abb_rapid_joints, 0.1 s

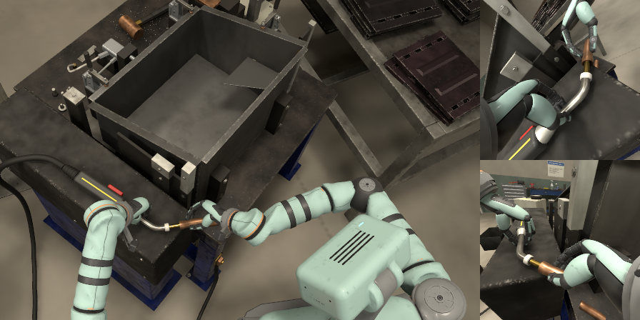R joints 94 15 -84 97 42 -64 145, 446 234 805, -11 65 -75, 98 18 1, 12, tips 14 26 104, 18 50 105, 3 51 105. L joints 17 55 15 113 106 -98 6, 474 365 801, 0 0 -100, -74 67 0, 8, tips 13 -27 104, 18 -48 105, 4 -48 105. Torso joints 138. Camera 36 332 1982, 44 -19 -88, -16 -98 14
T_ROB_R: MoveAbsJ [93.7,15.0,-84.3,97.4,42.3,-63.8,144.9], vmax, fine, tool0;
T_ROB_R: g_MoveTo 11.8;
T_ROB_R: Set_thumb [14.4,26.4,104.2];
T_ROB_R: Set_index [18.0,50.5,105.0];
T_ROB_R: Set_middle [3.1,51.1,104.6];
T_ROB_L: MoveAbsJ [16.9,55.1,15.3,112.8,105.6,-98.2,6.5], vmax, fine, tool0;
T_ROB_L: g_MoveTo 8.1;
T_ROB_L: Set_thumb [13.5,-27.1,103.7];
T_ROB_L: Set_index [18.2,-47.5,105.3];
T_ROB_L: Set_middle [4.3,-48.1,105.1];
Set_torso [138.4];

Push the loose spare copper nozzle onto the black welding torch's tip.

T_ROB_R: MoveAbsJ [93.7,15.0,-84.3,97.4,42.3,-63.8,145.0], vmax, fine, tool0;
T_ROB_R: g_MoveTo 0.0;
T_ROB_R: Set_thumb [13.4,41.4,99.2];
T_ROB_R: Set_index [17.3,40.9,101.4];
T_ROB_R: Set_middle [3.5,45.4,102.8];
T_ROB_L: MoveAbsJ [16.8,55.1,15.3,112.9,105.6,-98.2,6.5], vmax, fine, tool0;
T_ROB_L: g_MoveTo 0.0;
T_ROB_L: Set_thumb [19.1,-64.2,82.0];
T_ROB_L: Set_index [15.6,-23.4,91.9];
T_ROB_L: Set_middle [4.1,-34.8,98.3];
